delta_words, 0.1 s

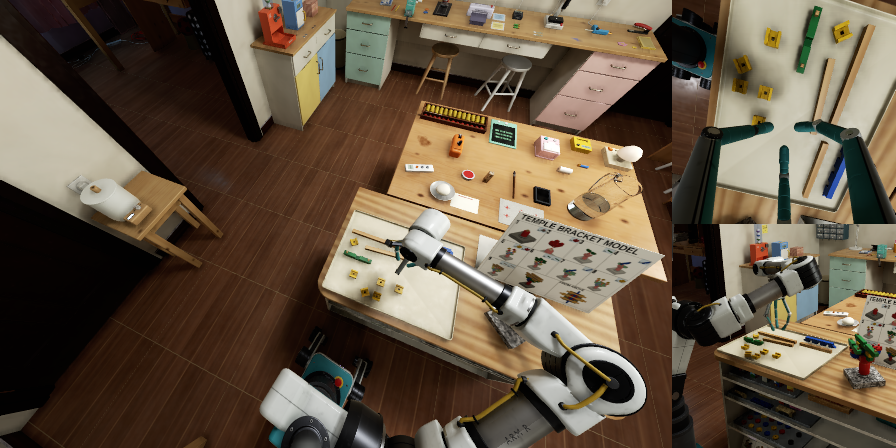R 240 804 266, 0 100 -1, 61 0 80, 36, tips 0 -25 199, 21 12 199, -21 12 200. Base. Camera 933, 0 88 48, 100 1 0

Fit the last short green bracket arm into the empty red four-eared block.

R left 68 down 19 away 33 ccw 6 close 1t500500500i499500500m500500500 B500500500
